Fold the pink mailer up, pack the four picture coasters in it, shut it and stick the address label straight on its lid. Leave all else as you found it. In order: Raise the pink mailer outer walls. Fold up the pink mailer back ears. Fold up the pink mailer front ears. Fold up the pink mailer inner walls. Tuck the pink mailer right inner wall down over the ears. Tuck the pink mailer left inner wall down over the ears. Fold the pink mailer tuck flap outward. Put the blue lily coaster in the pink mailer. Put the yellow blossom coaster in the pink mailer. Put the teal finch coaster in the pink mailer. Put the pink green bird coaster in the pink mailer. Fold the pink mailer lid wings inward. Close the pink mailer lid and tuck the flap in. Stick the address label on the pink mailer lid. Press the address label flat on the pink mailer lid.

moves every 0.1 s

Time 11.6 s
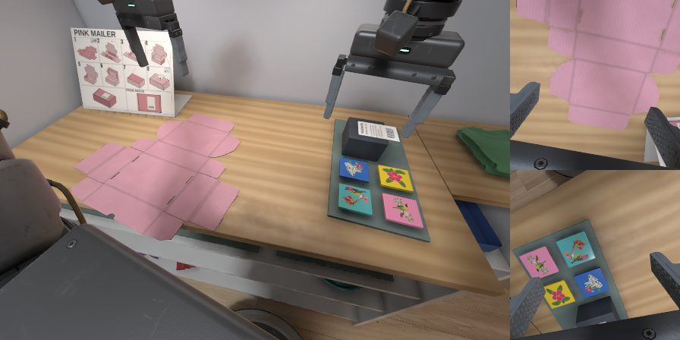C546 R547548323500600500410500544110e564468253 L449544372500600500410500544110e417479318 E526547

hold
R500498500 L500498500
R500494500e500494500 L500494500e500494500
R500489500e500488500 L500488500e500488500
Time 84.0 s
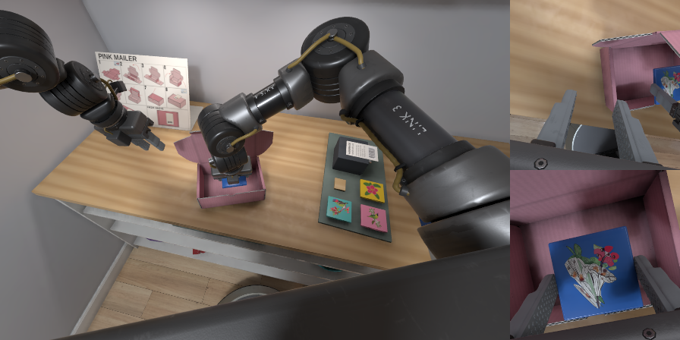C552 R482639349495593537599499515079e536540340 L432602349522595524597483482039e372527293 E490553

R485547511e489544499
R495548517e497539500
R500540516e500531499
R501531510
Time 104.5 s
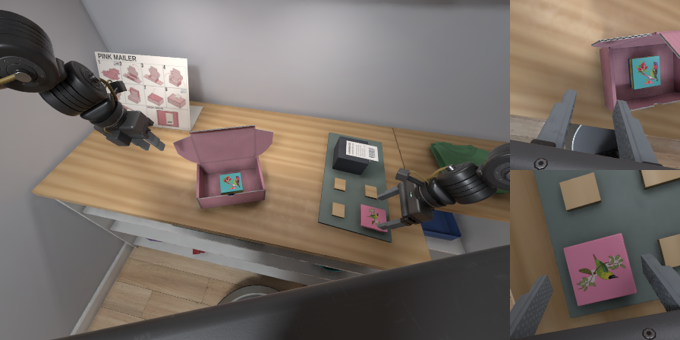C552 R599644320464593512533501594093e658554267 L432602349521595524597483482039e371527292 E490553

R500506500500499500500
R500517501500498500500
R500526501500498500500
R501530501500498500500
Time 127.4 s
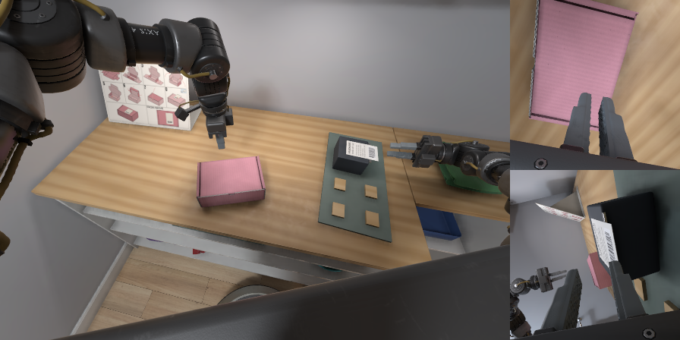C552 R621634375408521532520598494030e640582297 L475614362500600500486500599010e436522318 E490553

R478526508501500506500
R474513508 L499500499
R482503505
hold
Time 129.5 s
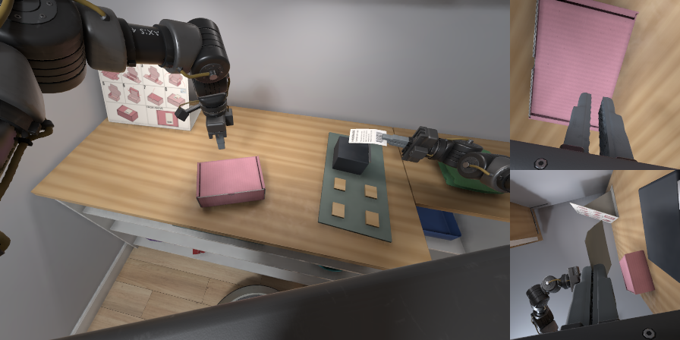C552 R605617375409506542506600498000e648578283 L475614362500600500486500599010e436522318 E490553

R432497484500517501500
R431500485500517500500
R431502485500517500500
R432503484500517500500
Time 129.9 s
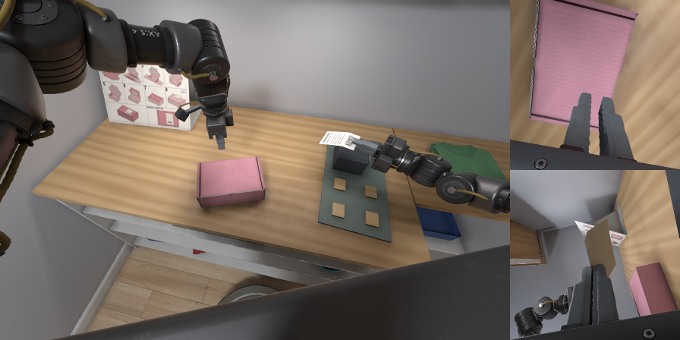C552 R578617369421505561505600497000e652576276 L475614362500600500486500599010e436522318 E490553

R433503483500517501500
R434502484500516500500
R435504485500516500500
R435504485500516500500e456574503
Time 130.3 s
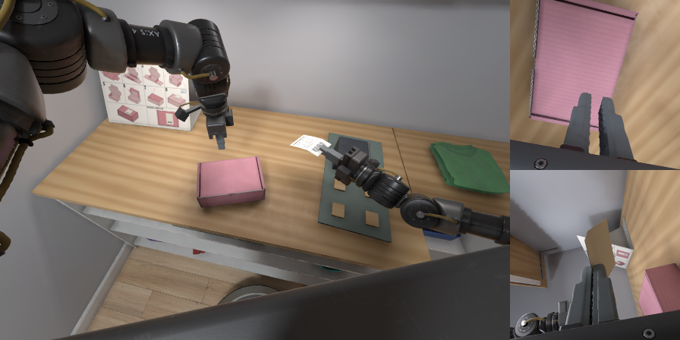C552 R547618362440505580503600496000e639602277 L475614362500600500486500599010e436522318 E490553

R436505484500516500500e439583499
R437505484500516500500e422586490
R437506484500516500500e401586478
R437506484500516500500e386576469
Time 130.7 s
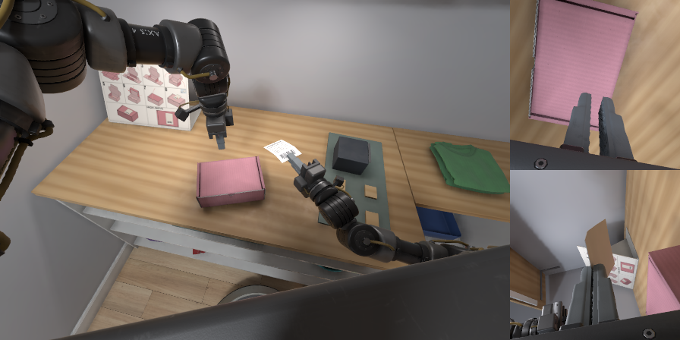C552 R522620355459505591502600495000e602635269 L475614362500600500486500599010e436522318 E490553

R437507484500516499500
R436506484500515499500
R438506484500515500500
R440507483500515500500
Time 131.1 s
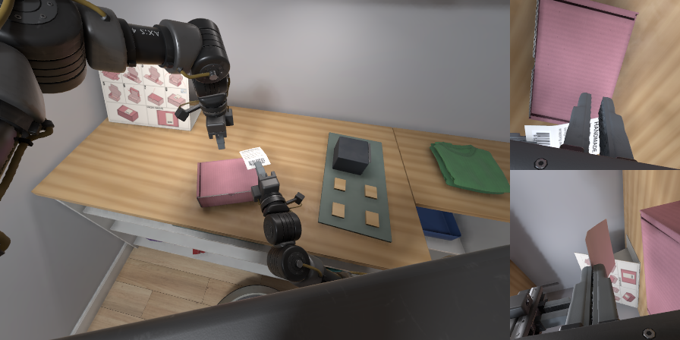C552 R500622350476505597501600495000e567645258 L475614362500600500486500599010e436522318 E490553

R452515486499512500500
R467525491498508499500e457494491
R485533496497504499500e485498501
R496533499496502500500e499500501
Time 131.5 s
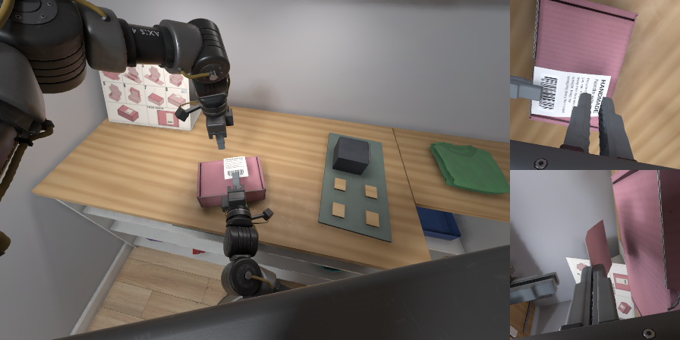C552 R486632346489508599502600493000e546643252 L475614362500600500486500599010e436522318 E490553

R500524500497500500500
R500510500
hold
R500500500
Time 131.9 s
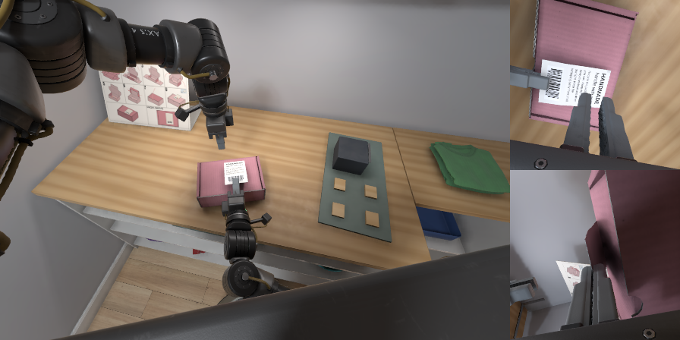C552 R485638346489510599502599490000e546643252 L475614362500600500486500599010e436522318 E490553

hold
hold
L504514502
R500499499 L509528504
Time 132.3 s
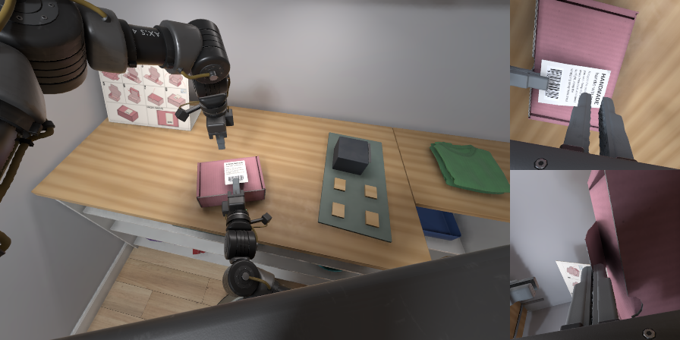C552 R485638346489510599502599490000e546643252 L476615363500600500486500599010e437523318 E490553

R500500499 L513542506
L515547507500499500500
L515548506
L512542505
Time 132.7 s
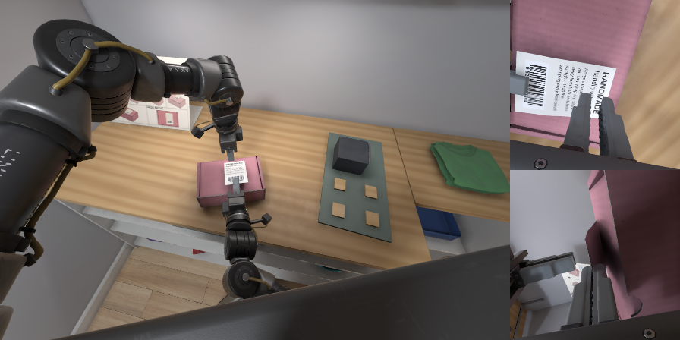C552 R485638345489510599501599490000e546643252 L481633365500600499485501599010e444538321 E490553

L507533502
R500499499500500500514 L502523501e504523501
L500513500e500514501
R499500500 Le499507499
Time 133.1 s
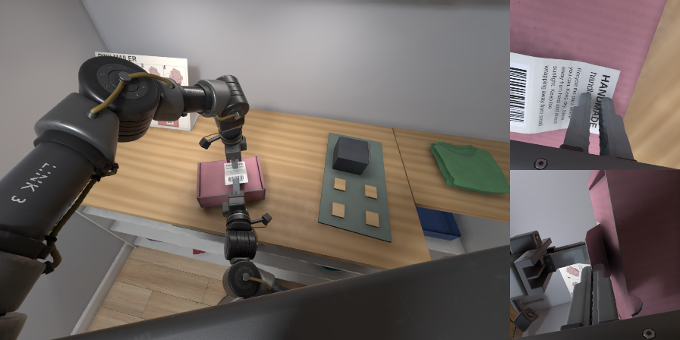C552 R486638346489510599501599490002e547643252 L483643366500600499485501599010e448547322 E490553

hold
hold
hold
R500500499
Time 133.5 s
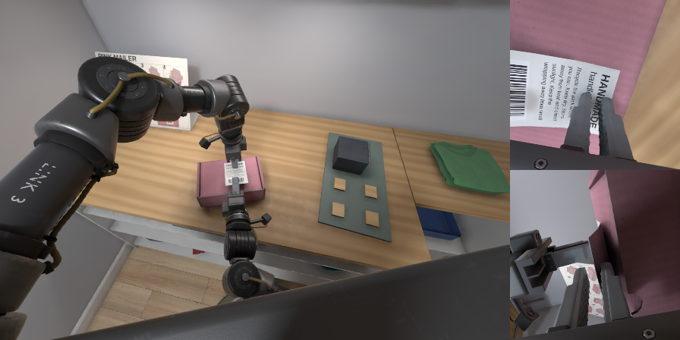C552 R485638346489510599501599490014e546643252 L483643366500600500485500599010e447547322 E490553

R502499488
R505497477500500500503
R517495476
R530491484500500500507 L500503499
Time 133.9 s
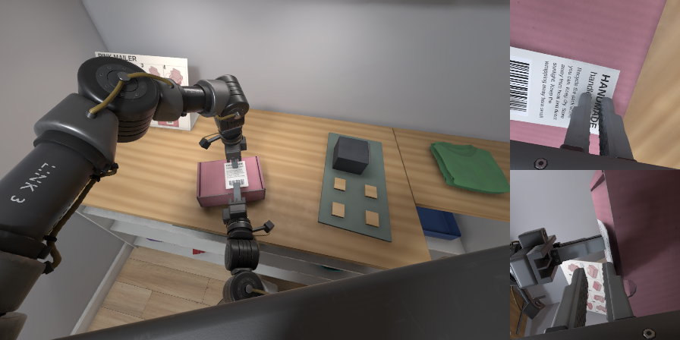C552 R488636338489510599502599490017e549644246 L483643366501600500485500599010e447547322 E490553

R543489496 L500496497
R549489505500500500504 L501490492
R552488508e546501507 L502488482
R551487507500500500503e547498509 L504493472
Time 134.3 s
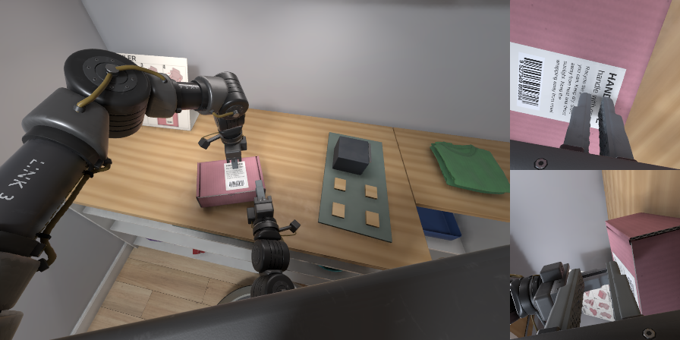C552 R507632338489511599502599489025e566645245 L484640362500600500485500599010e444544321 E490553

R550487507 L503506476
R545489507 L502515487
R536492507 L501515496
R525495505 L500506499
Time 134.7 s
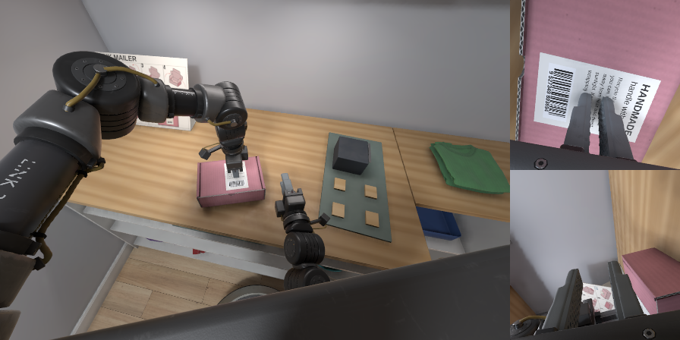C552 R525627341488511599502599489028e583643248 L484643356500600500485500599010e441545322 E490553

R513497502 L500497497
R505499501500500500503 L501491492
L503490482
L504496472
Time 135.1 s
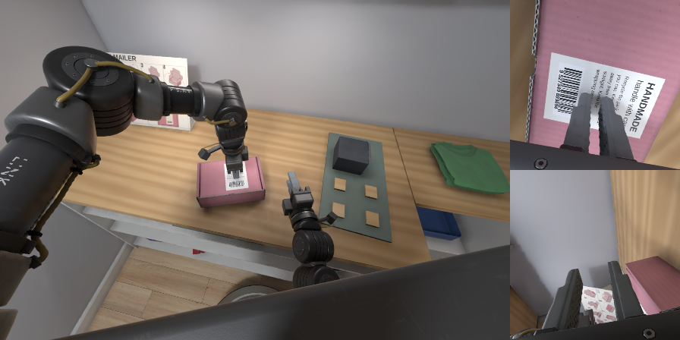C552 R529627341488511599501599489031e587642248 L485641352500600500485500599010e439543322 E490553

L503506477
L501513488
L500512497
L500506499
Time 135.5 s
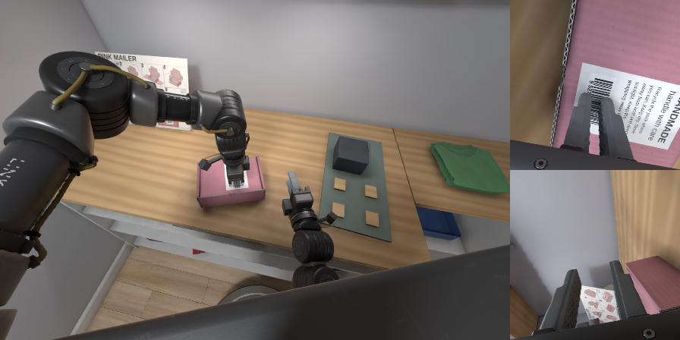C552 R529627341489511599501599489031e587642248 L486644346500600500485500599010e437545322 E490553

hold
hold
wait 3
R500501501
hold
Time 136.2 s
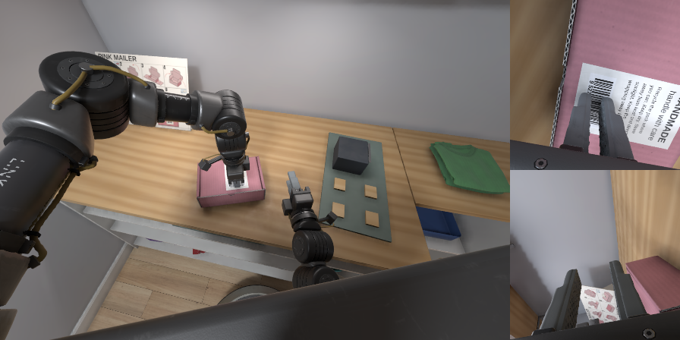C552 R529627342489511599501599489031e587642249 L486644346500600500485500599010e437545322 E490553

hold
R500500501
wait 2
L500491502
L499477505499500500504e501479498
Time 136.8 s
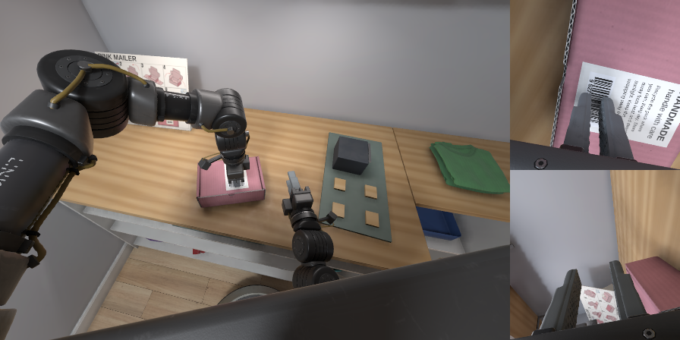C552 R529627342489511599502599489031e587642248 L486641346500600500485500599010e437545322 E490553

L497463508e497470497
L494457509500500500520
L487455512
L481456515500500500515
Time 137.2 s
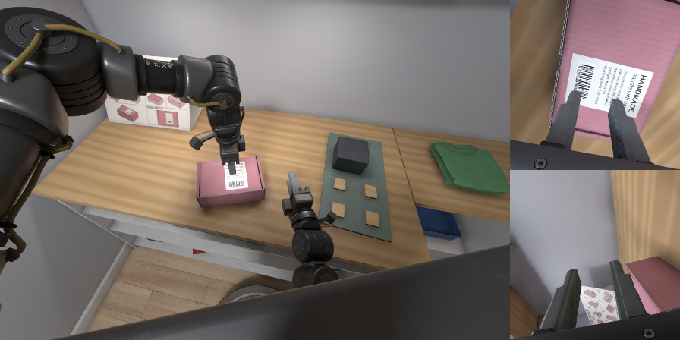C552 R529627342489511599501599489031e587642249 L482624351500600500485500599037e435533321 E490553

L481461514
L485469511
L492483506
L497494502
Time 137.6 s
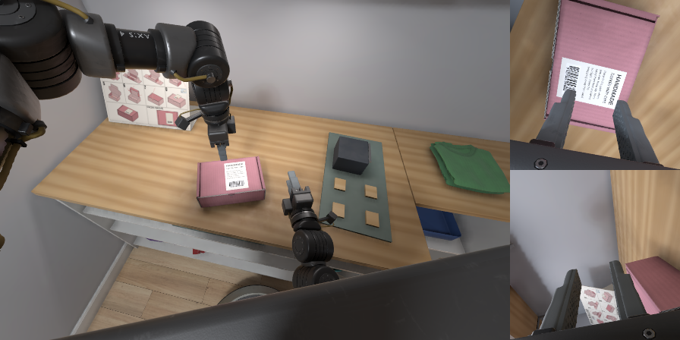C552 R529627342489511599501599489031e587642249 L477614354501600500485500599040e431524319 E490553

hold
hold
L500500500
hold
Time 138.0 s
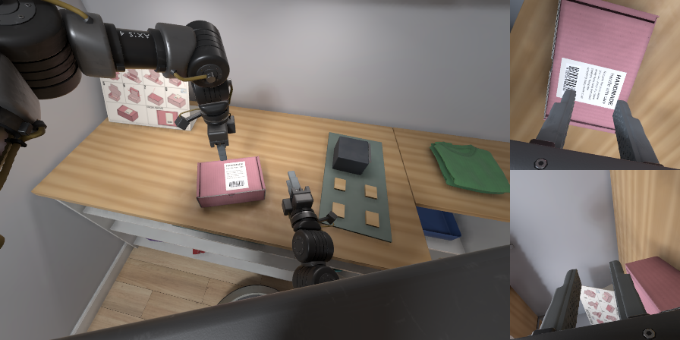C552 R529627342489511599501599489031e587642248 L477614354500600500485500599040e431524318 E490553

hold
hold
hold
hold
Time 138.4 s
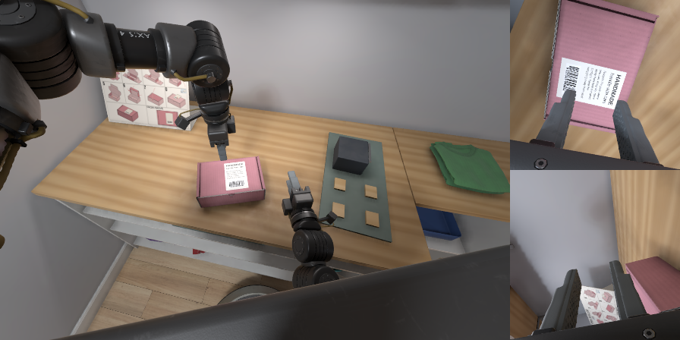C552 R529627342489511599501599489031e587642248 L477614354500600500485500599040e431524318 E490553

done
